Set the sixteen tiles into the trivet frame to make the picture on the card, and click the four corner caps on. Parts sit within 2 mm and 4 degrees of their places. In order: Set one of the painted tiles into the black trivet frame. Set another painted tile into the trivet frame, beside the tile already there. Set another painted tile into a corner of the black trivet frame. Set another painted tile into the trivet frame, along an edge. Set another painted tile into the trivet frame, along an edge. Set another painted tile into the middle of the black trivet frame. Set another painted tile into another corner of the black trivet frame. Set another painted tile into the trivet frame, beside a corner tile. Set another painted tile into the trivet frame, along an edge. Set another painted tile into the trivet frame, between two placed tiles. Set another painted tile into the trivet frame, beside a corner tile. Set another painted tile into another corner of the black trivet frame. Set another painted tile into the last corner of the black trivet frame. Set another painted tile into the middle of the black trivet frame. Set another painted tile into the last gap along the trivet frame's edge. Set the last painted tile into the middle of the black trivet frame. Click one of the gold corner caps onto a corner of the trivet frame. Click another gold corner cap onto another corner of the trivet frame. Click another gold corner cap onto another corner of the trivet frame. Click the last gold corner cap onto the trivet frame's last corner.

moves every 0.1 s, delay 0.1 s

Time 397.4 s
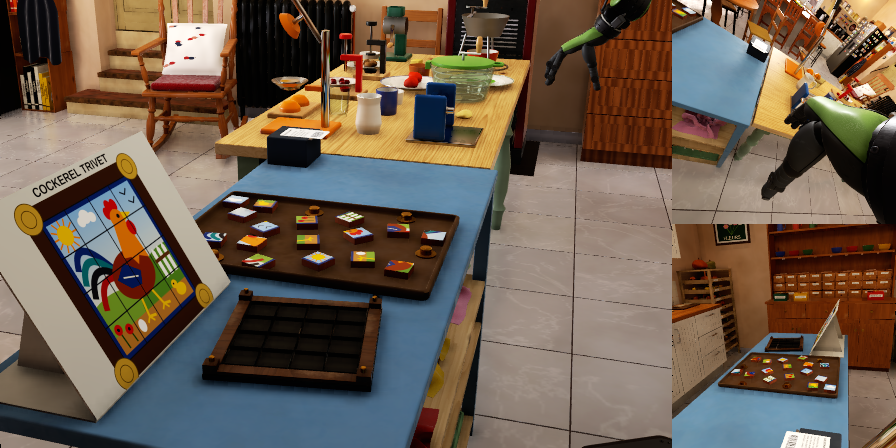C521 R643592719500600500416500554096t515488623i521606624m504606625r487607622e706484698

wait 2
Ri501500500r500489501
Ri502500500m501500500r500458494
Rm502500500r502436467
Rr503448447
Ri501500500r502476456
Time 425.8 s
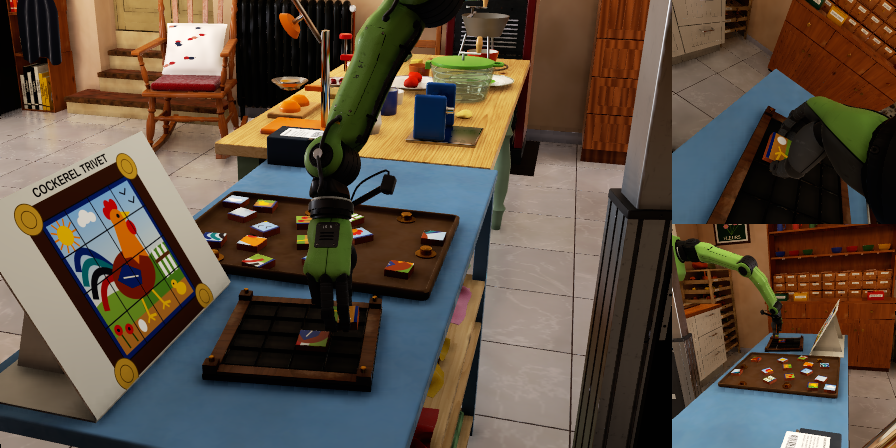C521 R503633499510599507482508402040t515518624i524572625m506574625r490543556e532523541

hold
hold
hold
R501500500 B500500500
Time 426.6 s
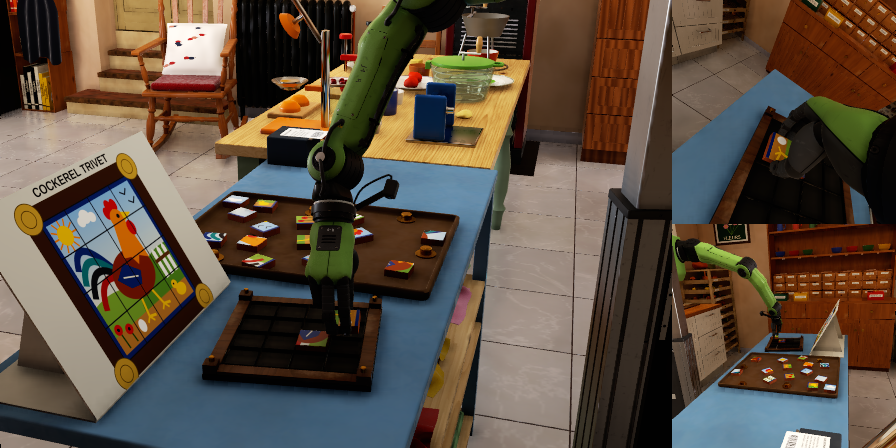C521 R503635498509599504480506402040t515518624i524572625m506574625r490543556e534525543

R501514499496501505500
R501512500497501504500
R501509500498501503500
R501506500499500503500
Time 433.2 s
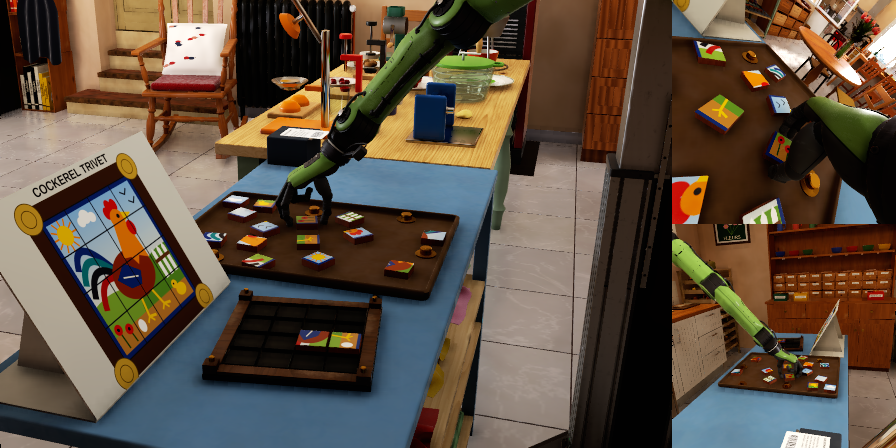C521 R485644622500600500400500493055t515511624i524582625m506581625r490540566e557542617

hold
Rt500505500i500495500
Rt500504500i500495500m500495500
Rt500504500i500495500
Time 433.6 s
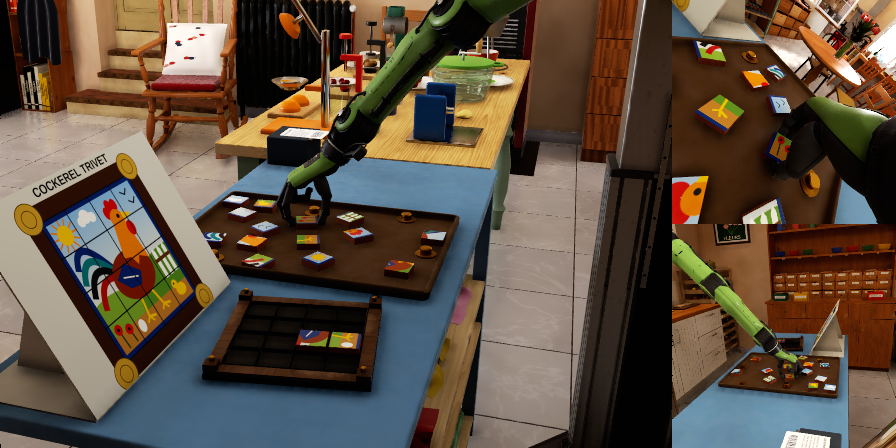C521 R485644622500600500400500493045t515516624i524577625m506577625r490540566e557542617

Rt500504500i500495500m500496500
Rt500501500i500499500m501500500
Rt500506499i500498499m500498499r500500499
Rt501510498i499497499m500497499r500500497
Rt501512498i499495499m499495499
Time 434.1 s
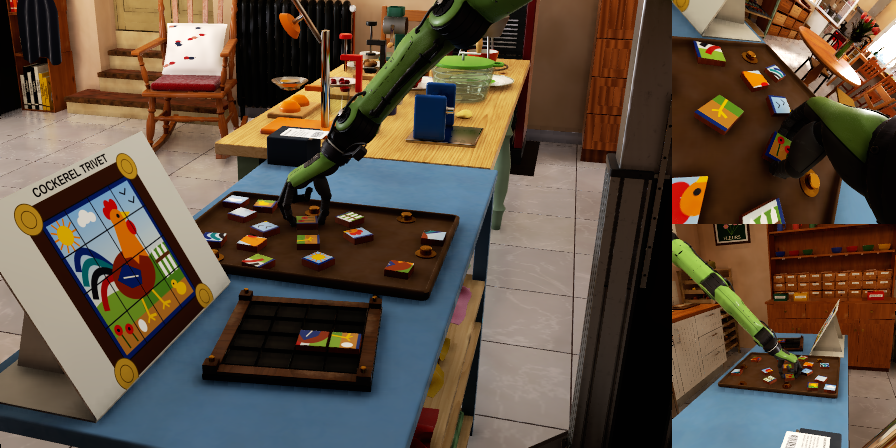C521 R485644622500600500400500493042t515517625i524574625m507574625r490540566e557542617

Ri499494499m500494499r500500497
Rr500500497
hold
Rr500500497
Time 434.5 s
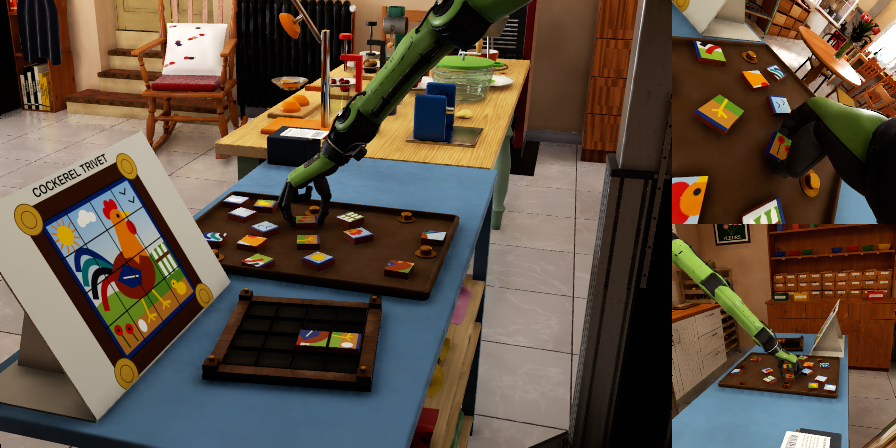C521 R485644622500600500400500493040t515519624i523574625m506574625r490540562e557542617

R500489500500500499500
R499472500502501496500r500501497
R497464495503501495500
R495477480503499499500
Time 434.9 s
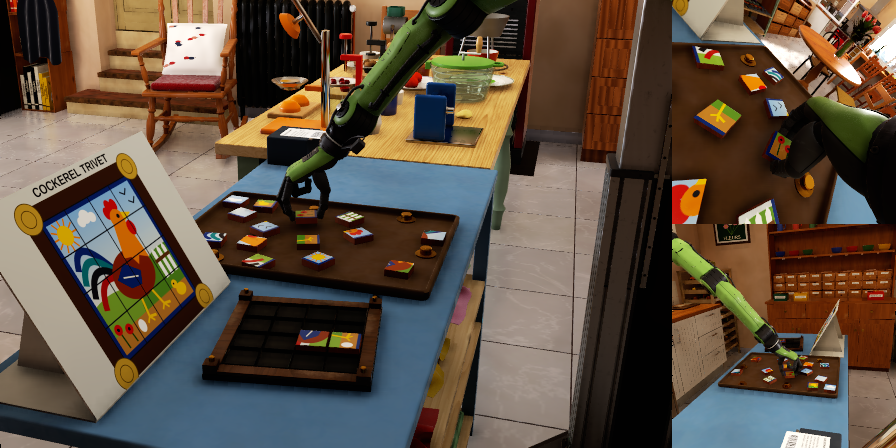C521 R484639622502600502400503494040t516519624i523574625m507574625r490541559e554534620

R491492464502497504500r500501498
R487497449502496507500
R486497440502495509500
R490496436502496510500
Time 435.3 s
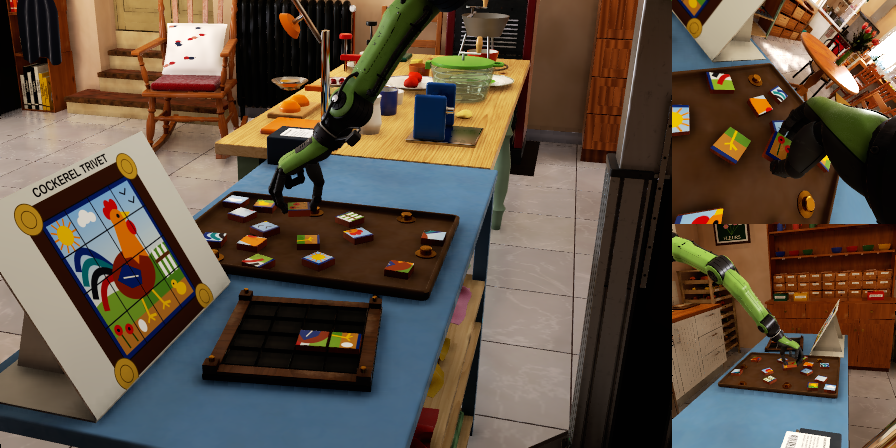C521 R481633612500600505400501492040t516519624i523574625m507574625r490542556e548526618

R495496435500499510500
R500497435498503509500
R503499435497506507500
R503499434496509506500
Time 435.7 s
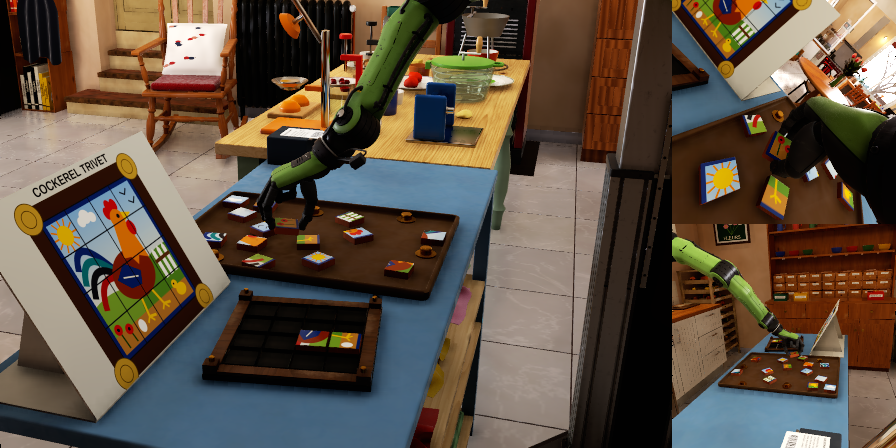C521 R477631582485599506402486490040t516519624i523574625m507574625r490542556e546532612

R504499434495512504500
R506500434495515501500
R509501435496517498500
R513502436497517494500
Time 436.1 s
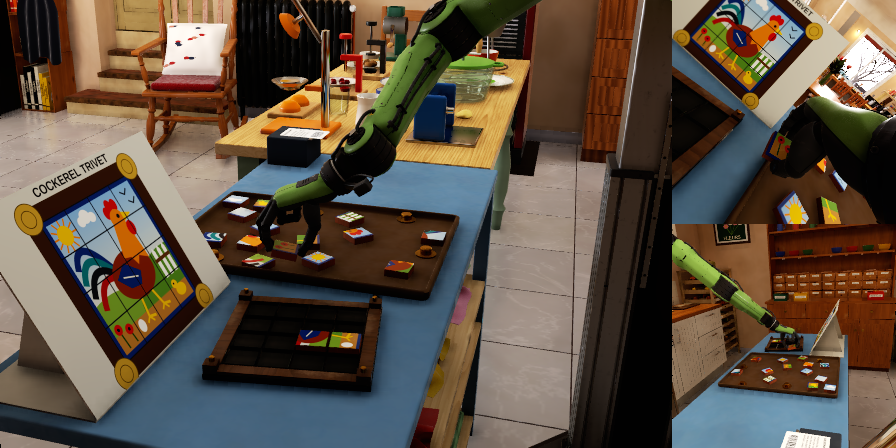C521 R479632554480598503402480508040t516519624i523574625m507574625r490542556e551548600

R517502441498516491500
R518502451499512491500
R516501464499507493500
R509500482499503496500
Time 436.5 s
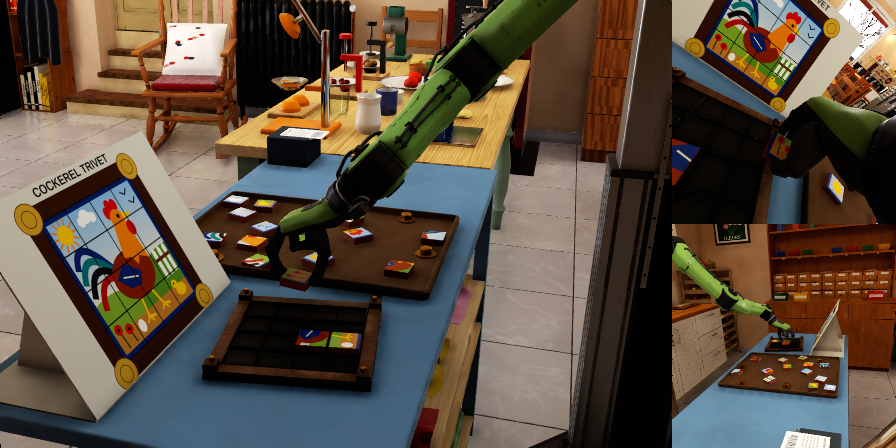C521 R486633529492600504405491530040t516519624i523574625m507574625r490542556e556560576

R503500495
hold
hold
B500500502
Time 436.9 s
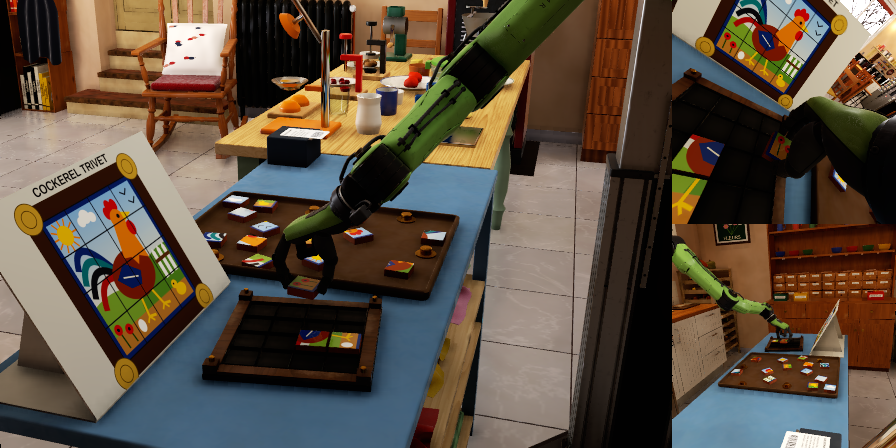C521 R488633525495600503406495533040t516519624i523574625m507574625r490542556e557561571

B502500514
B505500532
R501499498 B508500550
B510500558
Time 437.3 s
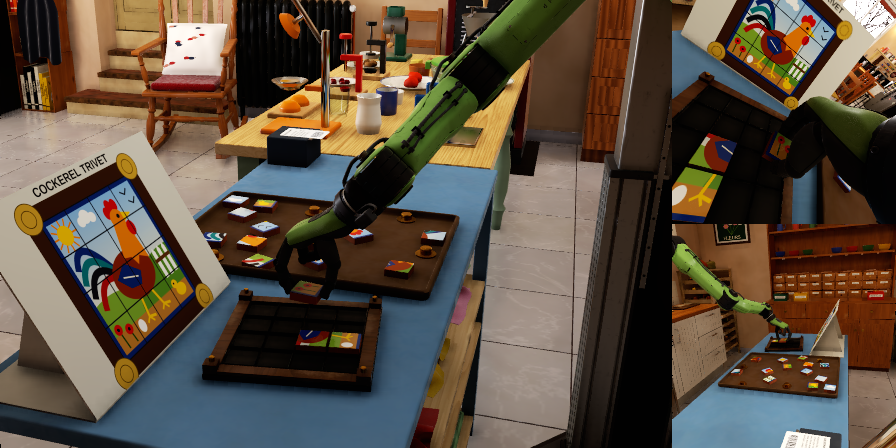C521 R490633518495600502404495529040t516519624i523574625m507574625r490542556e557561567

R501499497 B510500557
B508500546
B504500528
R500499503
